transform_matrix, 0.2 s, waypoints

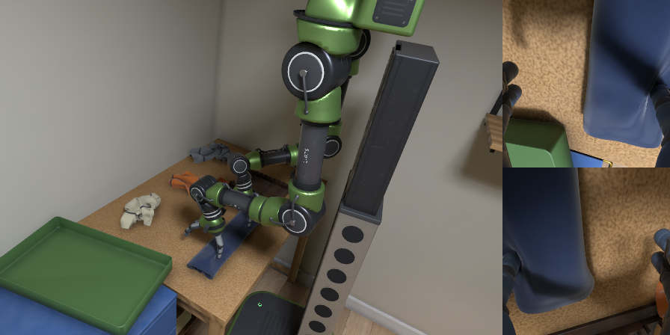R 317 -38 59, 26 -3 -97, 96 -13 26, 126, tips 0 -73 145, 12 70 147, -12 70 147. L 346 165 60, 26 -4 -97, -96 13 -26, 124, tips 0 71 146, 12 -70 147, -12 -70 146. Base. Camera -36 956 939, 25 -81 -52, -92 -37 13
right matrix: 0.135 0.957 0.255 0.317 0.991 -0.131 -0.033 -0.038 0.002 0.257 -0.966 0.059; gripper: 0.126; thumb: 0.000 -0.073 0.145; index: 0.012 0.070 0.147; middle: -0.012 0.070 0.147
left matrix: -0.138 -0.957 0.256 0.346 -0.990 0.132 -0.040 0.165 0.005 -0.259 -0.966 0.060; gripper: 0.124; thumb: 0.000 0.071 0.146; index: 0.012 -0.070 0.147; middle: -0.012 -0.070 0.146
base: 0.000 0.000 0.000

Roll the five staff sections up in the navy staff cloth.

right matrix: 0.135 0.956 0.261 0.331 0.991 -0.130 -0.035 -0.040 0.001 0.263 -0.965 0.059; gripper: 0.122; thumb: 0.000 -0.070 0.146
left matrix: -0.137 -0.956 0.259 0.358 -0.991 0.131 -0.040 0.164 0.004 -0.262 -0.965 0.060; gripper: 0.123; index: 0.012 -0.070 0.146
